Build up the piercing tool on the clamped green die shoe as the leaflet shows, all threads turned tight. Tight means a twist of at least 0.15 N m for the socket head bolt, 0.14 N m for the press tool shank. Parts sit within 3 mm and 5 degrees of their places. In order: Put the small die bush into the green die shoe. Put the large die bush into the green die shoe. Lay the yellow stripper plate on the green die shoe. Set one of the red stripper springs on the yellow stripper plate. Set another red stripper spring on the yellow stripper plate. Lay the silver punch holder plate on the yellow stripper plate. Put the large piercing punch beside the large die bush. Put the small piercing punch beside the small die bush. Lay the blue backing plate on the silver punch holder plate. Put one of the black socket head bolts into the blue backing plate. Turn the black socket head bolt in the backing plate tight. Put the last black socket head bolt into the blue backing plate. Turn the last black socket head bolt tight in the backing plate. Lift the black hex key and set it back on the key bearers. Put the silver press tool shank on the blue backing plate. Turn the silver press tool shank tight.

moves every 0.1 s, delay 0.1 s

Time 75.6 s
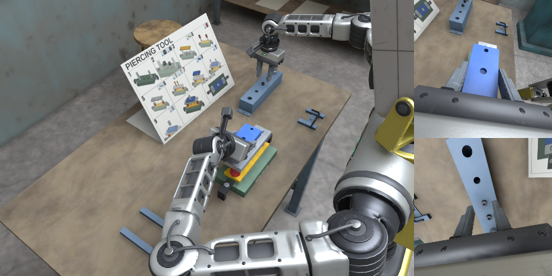C547 R553699514500600499422501563035e616630481 L529683421548556568582500442056e487648312

L509506506e501501510
Le501502503
R500499500 L499499500
L500499500
hold
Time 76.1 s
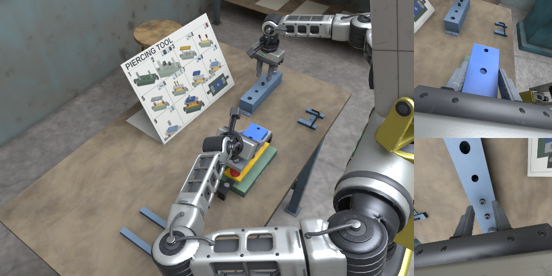C547 R553700514500600500422500562035e616631481 L532686424548556568582500442056e487649317

hold
L500497500
hold
hold
L500498500501500499500
hold
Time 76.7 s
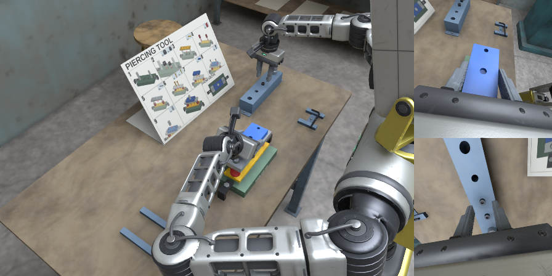C547 R553699515500600500422500562035e616631481 L532685424548556568582500442056e487649317

hold
R501504499500500499500 L500499499
R501510499500500499496 L499501499
R500514499 L499503499
R500515500500500500496e496502500 L500505499
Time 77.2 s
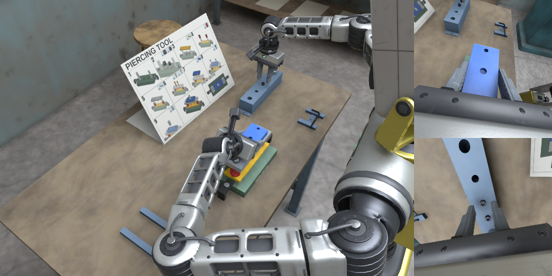C547 R553702514501600500422500563031e615631481 L532686424548555568582500442056e488650317

R501512500 L501506499
R500506500 L500506500
L500504500
hold
R500500500500500500473
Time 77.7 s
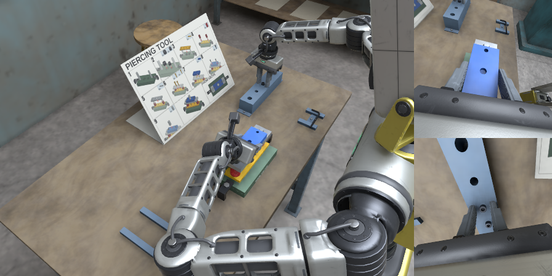C547 R553707514501600500422501563027e614632481 L532690424548555568582500442056e488652317

hold
hold
hold
L500499500500501500510
hold
L500500500500500500500
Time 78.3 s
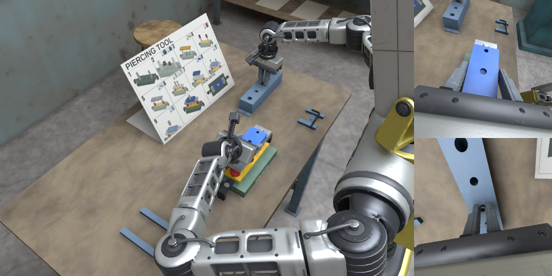C547 R553707514501600500422501562012e614632481 L532689424549555568581500442066e488652317

hold
R500497500 L499498498
R500491500 L497486497500499500500e496487495
R500484500 L489477493500497500500e495482489
R501479500 L473479483500492500503
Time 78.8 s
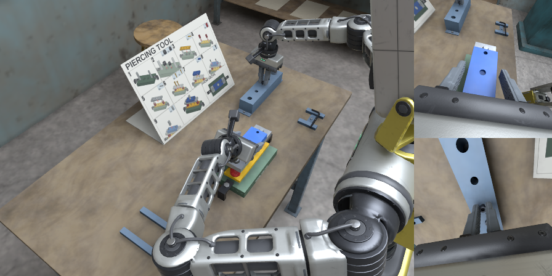C547 R553704514501600500422500562012e614632481 L531685423548555569582500443066e488650316

R500474497500496500500 L459487474499487500505
R496468486500487500500 L453491470499484500500
R492465475500477500500 L452494470500482501500
R489469463500469500500 L453496470500481501500
R487475454500464499500 L453497470499481500505
